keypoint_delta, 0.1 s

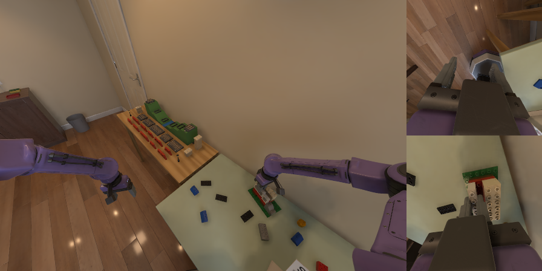R 304 679 363, 0 100 1, 91 0 41, 14. L -369 628 301, 0 100 0, 98 0 20, 73. Base. Camera 770, 0 65 76, 100 0 0

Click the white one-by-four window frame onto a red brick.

R500504499514501506488501494 L500500500 B500500500
